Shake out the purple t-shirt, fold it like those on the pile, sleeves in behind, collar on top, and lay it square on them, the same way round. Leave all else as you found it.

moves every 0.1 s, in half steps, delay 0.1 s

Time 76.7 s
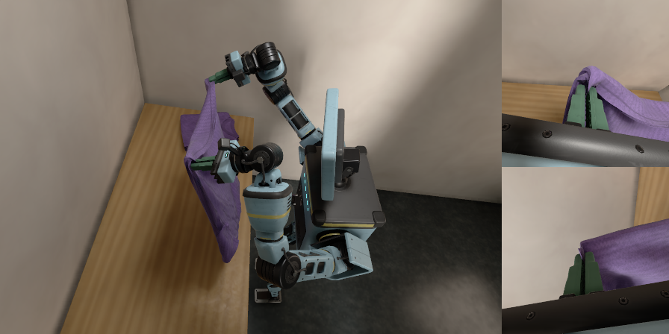C553 R487664464415551487550586507003e560699505 L483664372416551518520500598004e550694314

R613544500 L612542496e513518439
R616548498e537528560 L618546497e519510445
R574538499 L574536497e516504463
R523516499 L523514499e508498487
hold
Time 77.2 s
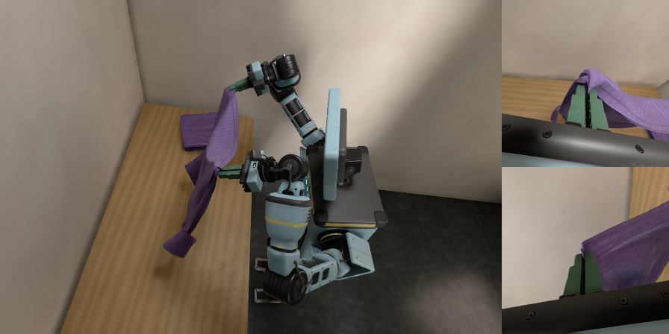C553 R509672464414549488548587507003e566705517 L506672371415549518520500598004e554697302

R497500499
L503498501
hold
hold
hold
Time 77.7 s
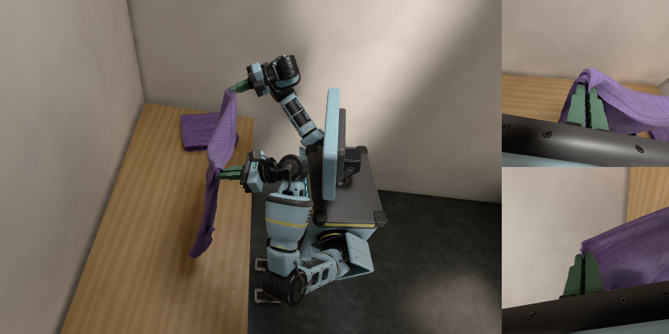C553 R509673463414550488549587507003e566705517 L506673371415550518520500598004e554696302

hold
R497500499 L497500499
L500500500
hold
hold
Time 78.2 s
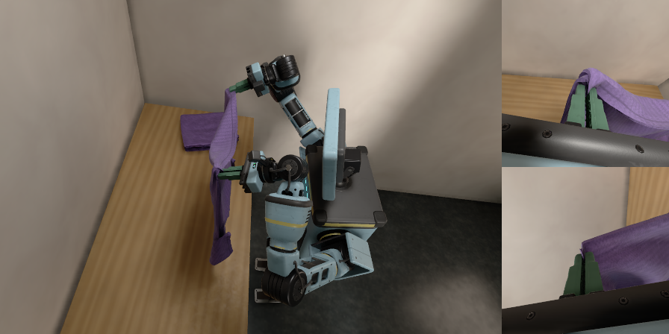C553 R508673463414550488549587507003e566705517 L505673371415550518520500598004e554697302

hold
hold
hold
hold
hold
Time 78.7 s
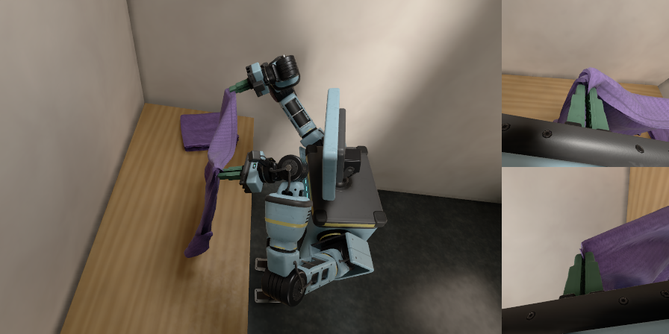C553 R508673463414550488549587507003e566705517 L505673371415550518520500598004e554697302

hold
hold
hold
hold
hold
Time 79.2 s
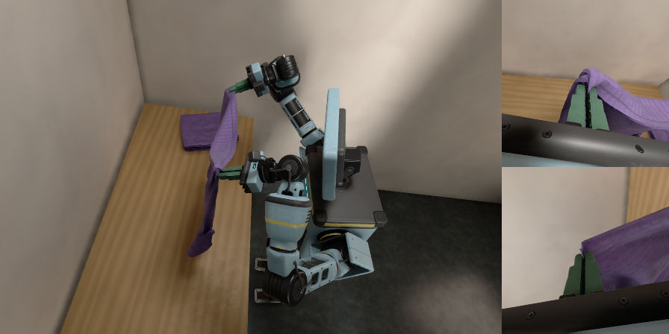C553 R508673463414550488549587507003e566705517 L505673371415550518520500598004e554697302

hold
hold
hold
hold
hold
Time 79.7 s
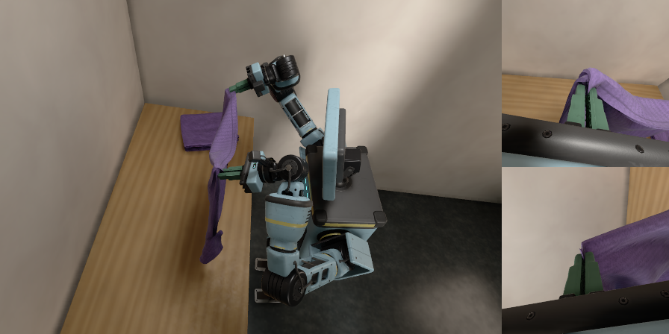C553 R508673463414550488549587507003e566705517 L505673371415550518520500598004e554697302

hold
hold
hold
hold
hold
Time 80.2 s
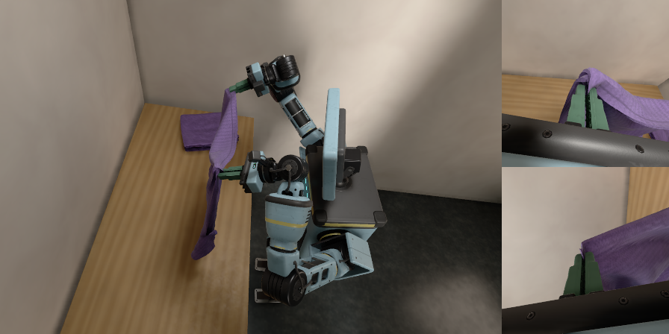C553 R508673463414550488549587507003e566705517 L505673371415550518520500598004e554697302

hold
hold
hold
hold
hold
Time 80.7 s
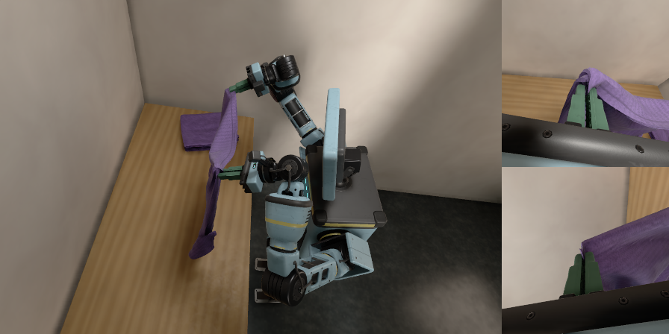C553 R508673463414550488549587507003e566705517 L505673371415550518520500598004e554697302

hold
hold
hold
hold
hold
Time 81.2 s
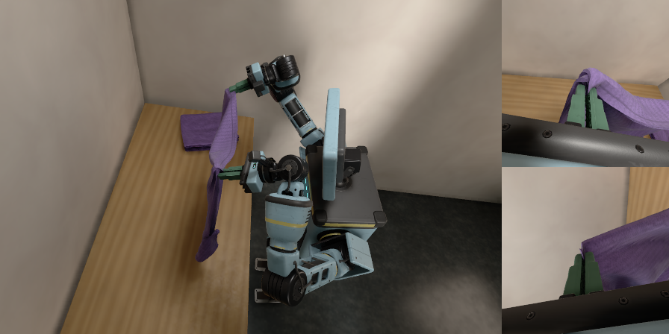C553 R508673463414550488549587507003e566705517 L505673371415550518520500598004e554697302

hold
hold
hold
hold
hold
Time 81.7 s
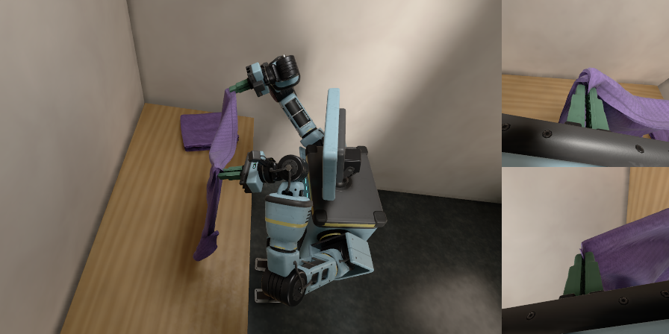C553 R508673463414550488549587507003e566705517 L505673371415550518520500598004e554697302

hold
hold
hold
hold
hold
